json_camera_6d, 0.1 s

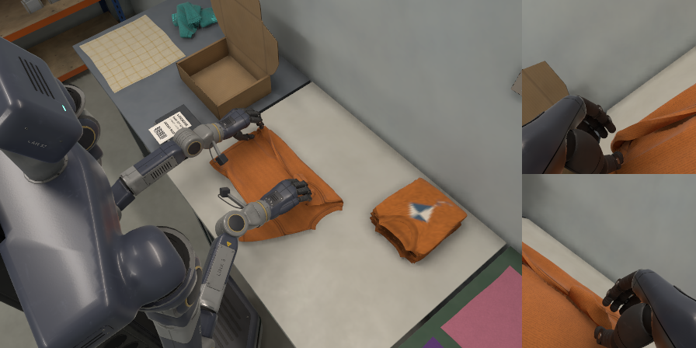R 96 61 1154, 52 14 84, 61 -76 -25, 29, tips 15 25 125, 21 69 125, 4 69 125, -12 70 122, -28 71 109. L -18 -136 1295, 53 13 84, -61 75 26, 28, tips 15 -26 124, 21 -68 125, 4 -69 125, -13 -69 121, -28 -71 109. Base. Camera 1046, -8 -54 -83
{"right": {"position": [0.096, 0.061, 1.154], "rotation": [-0.599, -0.640, 0.481, 0.606, -0.755, -0.250], "gripper": 0.029, "thumb": [0.015, 0.025, 0.125], "index": [0.021, 0.069, 0.125], "middle": [0.004, 0.069, 0.125], "ring": [-0.012, 0.070, 0.122], "little": [-0.028, 0.071, 0.109]}, "left": {"position": [-0.018, -0.136, 1.295], "rotation": [0.595, 0.646, -0.478, -0.606, 0.751, 0.261], "gripper": 0.028, "thumb": [0.015, -0.026, 0.124], "index": [0.021, -0.068, 0.125], "middle": [0.004, -0.069, 0.125], "ring": [-0.013, -0.069, 0.121], "little": [-0.028, -0.071, 0.109]}, "base": [0.000, 0.000, 0.000]}

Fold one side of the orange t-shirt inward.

{"right": {"position": [0.088, 0.057, 1.139], "rotation": [-0.600, -0.640, 0.481, 0.606, -0.755, -0.250], "gripper": 0.030, "thumb": [0.015, 0.024, 0.125], "index": [0.021, 0.069, 0.125], "middle": [0.004, 0.069, 0.125], "ring": [-0.012, 0.070, 0.122], "little": [-0.028, 0.071, 0.109]}, "left": {"position": [-0.025, -0.140, 1.281], "rotation": [0.595, 0.646, -0.478, -0.606, 0.751, 0.261], "gripper": 0.028, "thumb": [0.015, -0.026, 0.124], "index": [0.021, -0.068, 0.125], "middle": [0.004, -0.068, 0.125], "ring": [-0.013, -0.069, 0.121], "little": [-0.028, -0.070, 0.109]}, "base": [0.000, 0.000, 0.000]}
